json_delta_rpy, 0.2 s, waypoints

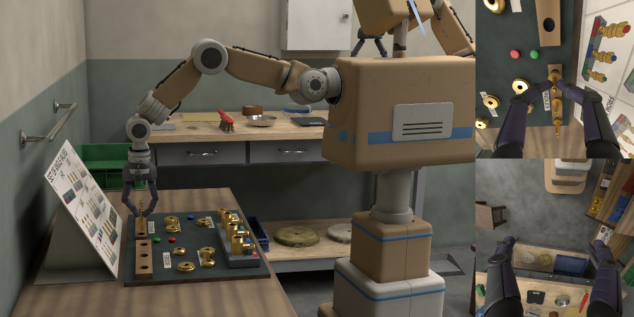R 393 -113 452, 0 0 -100, 0 100 0, 126, tips 0 -74 146, 0 74 147. L 78 754 88, 0 0 -100, 15 99 0, 4, tips 0 10 146, 0 -11 146. Base. Camera -1484 967 609, 93 -29 -23, -30 -95 1

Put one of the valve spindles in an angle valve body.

{"right": {"position": {"x": 0.0, "y": -0.4, "z": 0.0}, "rotation": {"roll": 0.0, "pitch": -0.1, "yaw": 0.0}}, "left": {"position": {"x": -22.2, "y": -20.1, "z": 19.3}, "rotation": {"roll": -0.4, "pitch": -0.2, "yaw": 0.0}, "grip": 0.00, "thumb": {"thumb_x": 0.0, "thumb_y": -10.7, "thumb_z": -4.8}, "index": {"index_x": 0.0, "index_y": 14.7, "index_z": -6.5}}, "base": {"forward": 0.1, "left": 0.0, "turn_left": 0.0}}
